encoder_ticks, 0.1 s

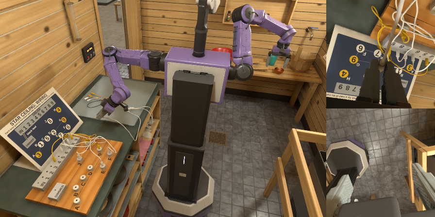R joints 156 -15 -54 116 52 -77 -43, 346 -472 361, 0 0 -100, 0 -100 0, 94. L joints 93 81 -78 135 -79 118 26, -231 497 203, -18 66 -73, -96 -26 0, 10. Torso joints 837. Base. Camera -1087 -87 1023, 76 19 -62, 24 -97 1
3826,1878,1428,3366,2645,1177,1555,94,3110,2972,1166,3589,1144,3396,2339,10,837,0,0,2048

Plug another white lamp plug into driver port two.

3822,1880,1431,3362,2645,1176,1559,94,3110,2966,1166,3594,1146,3395,2339,0,837,-40,0,2048
